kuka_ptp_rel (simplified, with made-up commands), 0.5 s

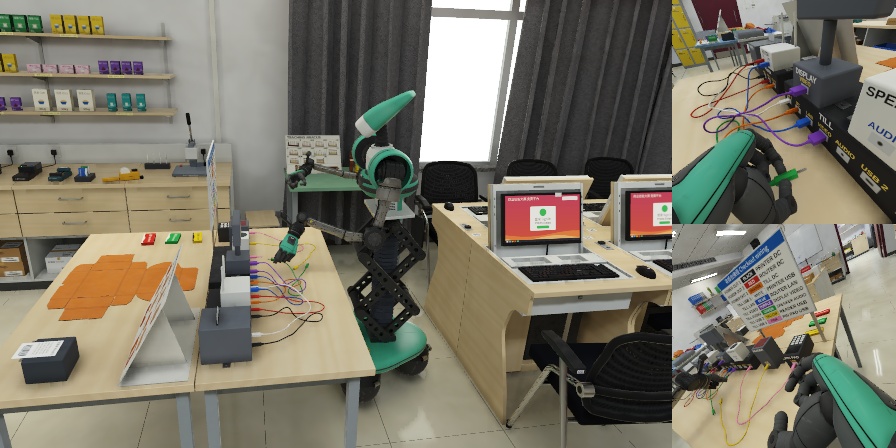R joints -12 45 25 107 113 -70 8, 399 -290 217, -13 90 -41, 99 14 0, 15, tips 17 26 106, 17 68 108, 6 43 74, -10 40 66, -22 39 60. L joints 13 13 -13 101 -27 -84 106, 539 289 46, 51 -6 -86, -11 -99 1, 0, tips 18 -36 106, 19 -56 108, 6 -45 63, -10 -43 56, -22 -42 51. Torso joints 299. Base. Camera 575 2200 934, -14 -93 -35, -99 14 3

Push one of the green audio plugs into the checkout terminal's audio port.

L: PTP_REL {A1 10.07, A2 0.10, A3 -5.23, A4 -15.53, A5 0.31, A6 0.50, A7 9.49}
L: SET_thumb({thumb_x -1.9, thumb_y 3.7, thumb_z 2.9})
L: SET_index({index_x -1.3, index_y -2.9, index_z 2.9})
L: SET_middle({middle_x 0.0, middle_y 0.1, middle_z -1.0})
